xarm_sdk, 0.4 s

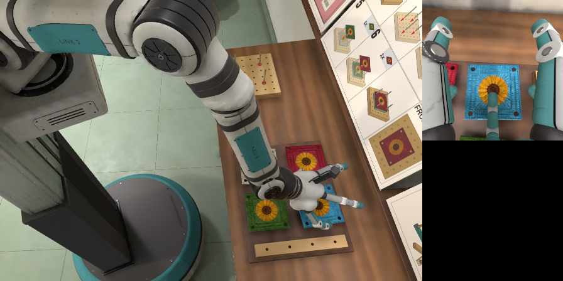R 606 -376 882, 69 -16 -70, -68 -45 -58, 119, tips 0 -93 146, 86 -28 147, 42 58 147, -22 31 147, -68 -22 147. Camera 242 -611 1755, 14 51 -85, 93 -37 -6
arm.set_servo_cartesian([606.3, -375.5, 881.6, -140.6, -24.6, -75.8])
arm.set_gripper_position(640)
arm.move_thumb(0.0, -92.9, 146.0)
arm.move_index(85.7, -27.9, 146.7)
arm.move_middle(42.0, 57.7, 146.9)
arm.move_ring(-22.3, 30.9, 147.0)
arm.move_little(-68.1, -22.0, 146.7)

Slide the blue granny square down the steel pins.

arm.set_gripper_position(619)
arm.move_index(84.9, -27.6, 146.6)
arm.move_middle(42.0, 58.3, 147.1)
arm.move_ring(-19.4, 26.6, 148.6)
arm.move_little(-67.8, -22.0, 147.2)
